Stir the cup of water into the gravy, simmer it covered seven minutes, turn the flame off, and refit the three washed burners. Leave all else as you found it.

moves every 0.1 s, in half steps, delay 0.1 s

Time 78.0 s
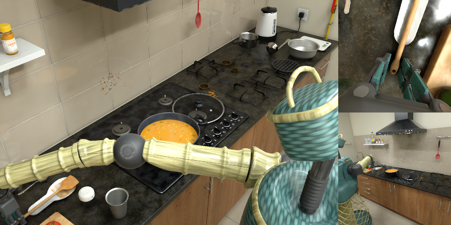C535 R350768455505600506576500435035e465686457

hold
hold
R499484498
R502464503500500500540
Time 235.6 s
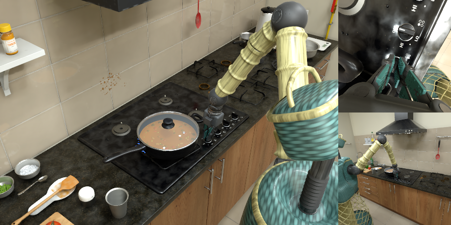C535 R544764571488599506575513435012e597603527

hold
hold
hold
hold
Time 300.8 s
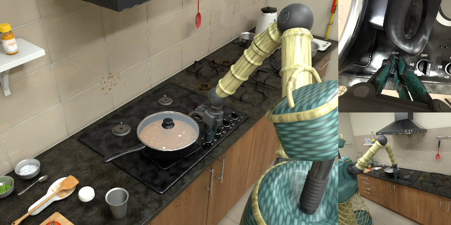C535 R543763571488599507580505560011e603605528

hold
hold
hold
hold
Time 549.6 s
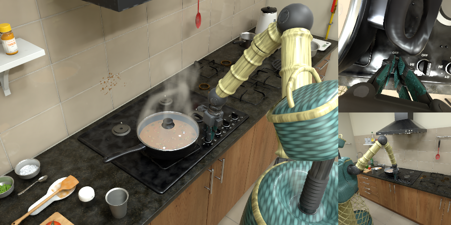C535 R544763571488599507580505560011e603605528

hold
hold
hold
hold
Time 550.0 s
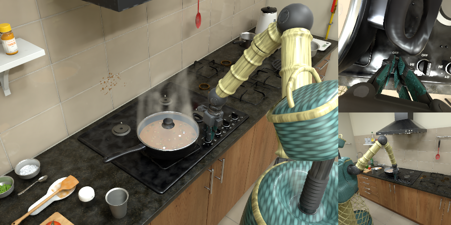C535 R544763571488599507580505560011e603605528

hold
hold
hold
hold
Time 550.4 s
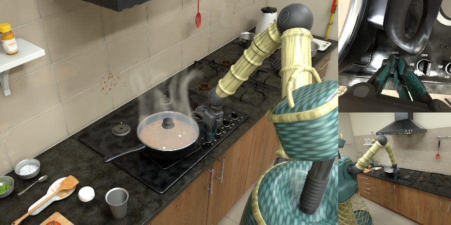C535 R544763571488599507580505560011e603605528

hold
hold
hold
hold
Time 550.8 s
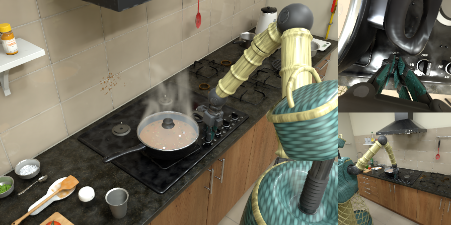C535 R544763571488599507580505560011e603605528

hold
hold
hold
hold
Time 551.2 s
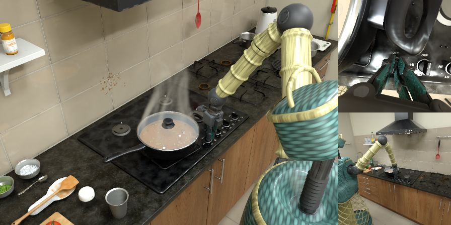C535 R544763571488599507580505560011e603605528

hold
hold
hold
hold
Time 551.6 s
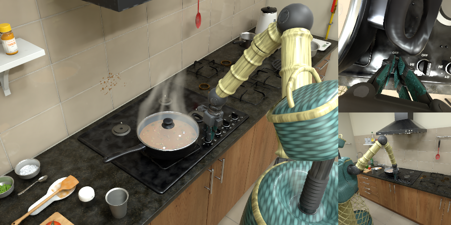C535 R544763571488599507580505560011e603605528

hold
hold
hold
hold
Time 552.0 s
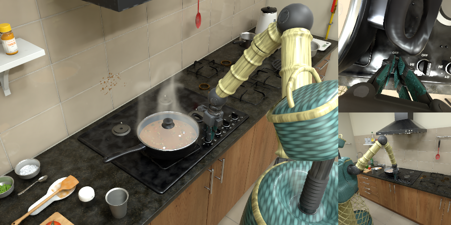C535 R544763571488599507580505560011e603605528

hold
hold
hold
hold
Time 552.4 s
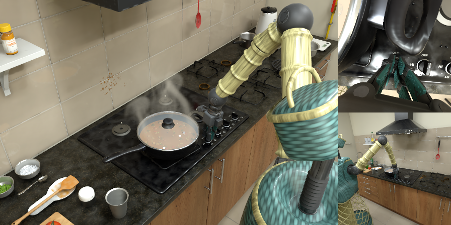C535 R544763571488599507580505560011e603605528

hold
hold
hold
hold
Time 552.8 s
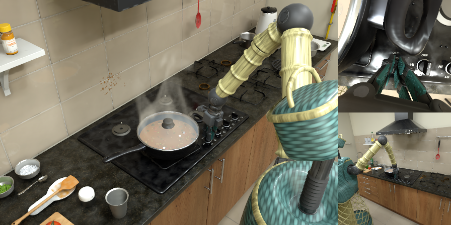C535 R544763571488599507580505560011e603605528

hold
hold
hold
hold
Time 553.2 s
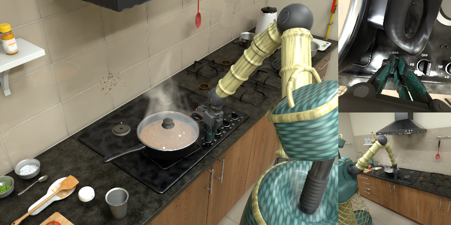C535 R544763571488599507580505560011e603605528

hold
hold
hold
hold
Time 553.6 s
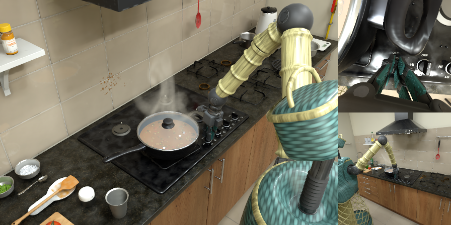C535 R544763571488599507580505560011e603605528

hold
hold
hold
hold
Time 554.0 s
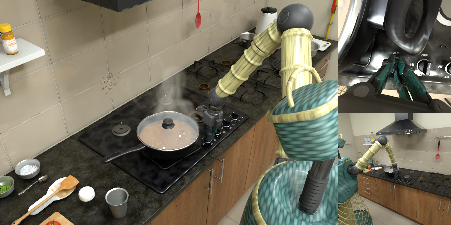C535 R544763571488599507580505560011e603605528

hold
hold
hold
hold
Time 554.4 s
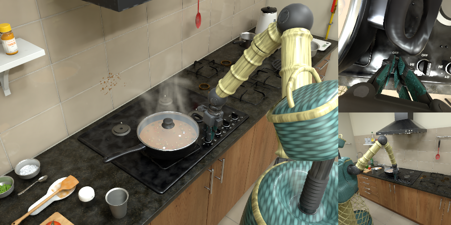C535 R544763571488599507580505560011e603605528

hold
hold
hold
hold
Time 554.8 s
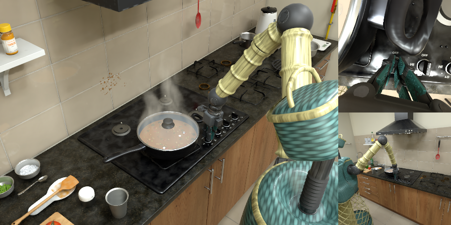C535 R544763571488599507580505560011e603605528

hold
hold
hold
hold
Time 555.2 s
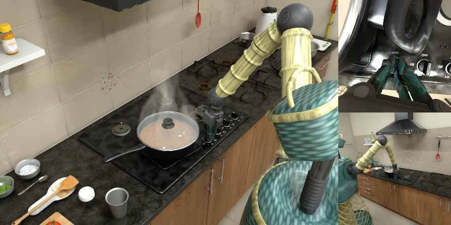C535 R544763571488599507580505560011e603605528

hold
hold
hold
hold
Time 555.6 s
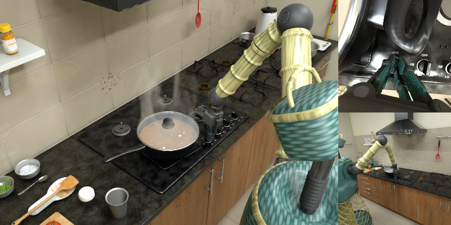C535 R544763571488599507580505560011e603605528

hold
hold
hold
hold
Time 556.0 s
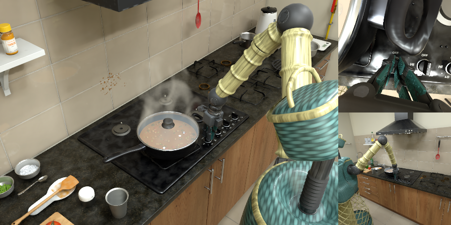C535 R544763571488599507580505560011e603605528

hold
hold
hold
hold
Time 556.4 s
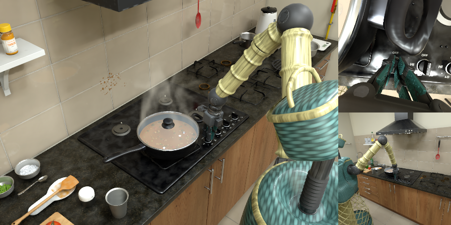C535 R544763571488599507580505560011e603605528

hold
hold
hold
hold
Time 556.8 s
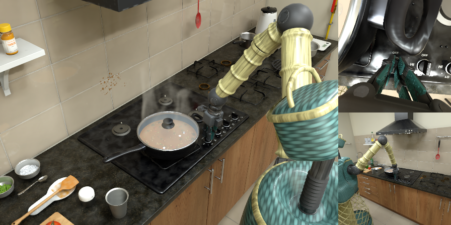C535 R544763571488599507580505560011e603605528

hold
hold
hold
hold
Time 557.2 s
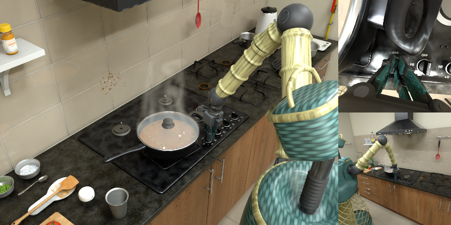C535 R544763571488599507580505560011e603605528

hold
hold
hold
hold
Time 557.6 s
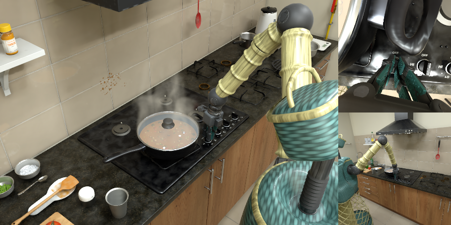C535 R544763571488599507580505560011e603605528

hold
hold
hold
hold
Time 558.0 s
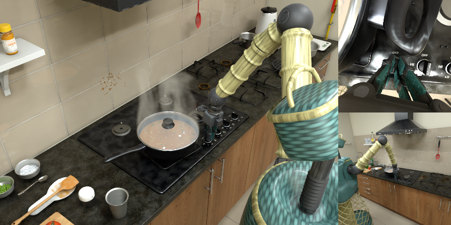C535 R544763571488599507580505560011e603605528

hold
hold
hold
hold
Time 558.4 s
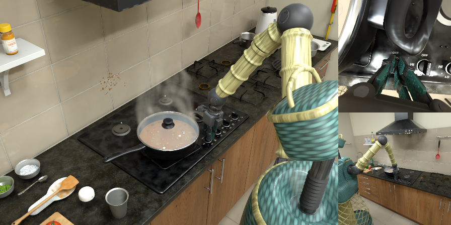C535 R544763571488599507580505560011e603605528

hold
hold
hold
hold
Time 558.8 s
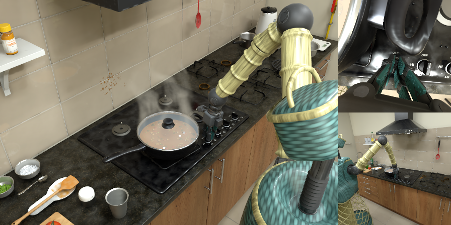C535 R544763571488599507580505560011e603605528

hold
hold
hold
hold
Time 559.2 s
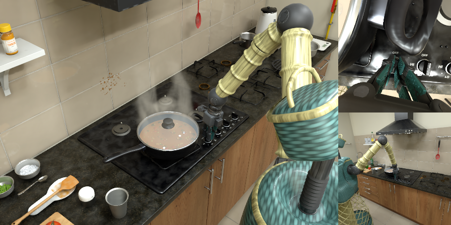C535 R544763571488599507580505560011e603605528

hold
hold
hold
hold
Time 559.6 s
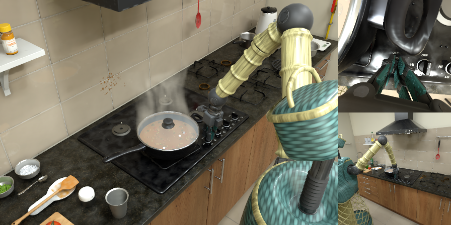C535 R544763571488599507580505560011e603605528

hold
hold
hold
hold
